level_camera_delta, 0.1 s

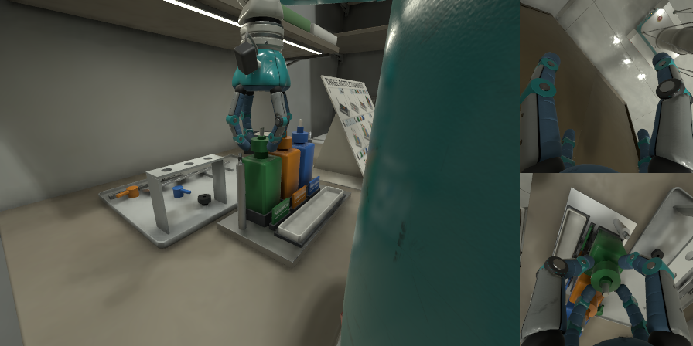R 2 70 338, -1 100 0, -55 0 83, 43, tips 0 -28 123, 28 0 123, 0 28 123, -28 0 123. L -444 -56 -292, 0 100 0, 51 0 86, 126, tips 0 73 123, 73 0 123, 0 -73 123, -73 0 123. Base. Head -60 20. Camera 222, 0 35 94, 100 0 0

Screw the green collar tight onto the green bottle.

R501500500500445500499t500500500i500500500m500500500r500500500 L500500500 B500500500
